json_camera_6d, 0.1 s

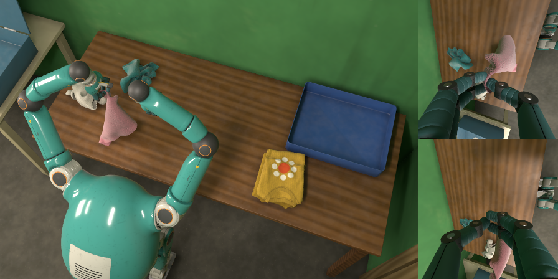R -200 -131 1609, 15 14 98, -30 95 -9, 0, tips 0 -5 144, 12 4 146, -12 5 146. L -427 -195 1677, 12 19 97, -28 95 -15, 0, tips 0 6 141, 12 -9 144, -12 -10 145. Base. Camera 1775, -3 -46 -89
{"right": {"position": [-0.200, -0.131, 1.609], "rotation": [0.941, 0.282, -0.185, -0.301, 0.949, -0.087], "gripper": 0.000, "thumb": [0.000, -0.005, 0.144], "index": [0.012, 0.004, 0.146], "middle": [-0.012, 0.005, 0.146]}, "left": {"position": [-0.427, -0.195, 1.677], "rotation": [0.951, 0.257, -0.170, -0.283, 0.947, -0.151], "gripper": 0.000, "thumb": [0.000, 0.006, 0.141], "index": [0.012, -0.009, 0.144], "middle": [-0.012, -0.010, 0.145]}, "base": [0.000, 0.000, 0.000]}

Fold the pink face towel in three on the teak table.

{"right": {"position": [-0.200, -0.131, 1.609], "rotation": [0.942, 0.282, -0.184, -0.301, 0.949, -0.087], "gripper": 0.000, "thumb": [0.000, -0.004, 0.144], "index": [0.012, 0.003, 0.146], "middle": [-0.012, 0.004, 0.146]}, "left": {"position": [-0.427, -0.195, 1.676], "rotation": [0.951, 0.257, -0.170, -0.283, 0.947, -0.151], "gripper": 0.000, "thumb": [0.000, -0.009, 0.134], "index": [0.012, 0.004, 0.138], "middle": [-0.012, 0.004, 0.138]}, "base": [0.001, -0.031, 0.000]}
